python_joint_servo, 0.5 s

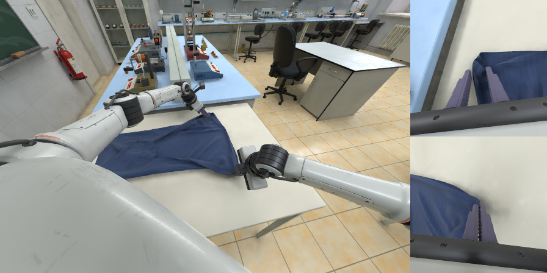R joints 78 12 -100 98 -122 64 141, 451 81 831, 29 28 -92, -66 -63 -40, 3. L joints 70 37 -75 35 -85 46 -39, 725 406 826, 54 -17 -82, -44 -89 -10, 34. Torso joints 366. Base. Head 32 46. Camera 138 43 1336, 59 37 -72, 53 -85 0
right.servo_j([1.368, 0.207, -1.742, 1.718, -2.123, 1.110, 2.457])
right.gripper.move(0.003)
left.servo_j([1.214, 0.646, -1.308, 0.603, -1.487, 0.811, -0.684])
left.gripper.move(0.034)
torso.move(0.366)
base.move(0.000, 0.000, 0.000)
head.move(0.558, 0.801)

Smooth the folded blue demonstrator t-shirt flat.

left.servo_j([1.213, 0.643, -1.307, 0.598, -1.486, 0.810, -0.688])
left.gripper.move(0.028)
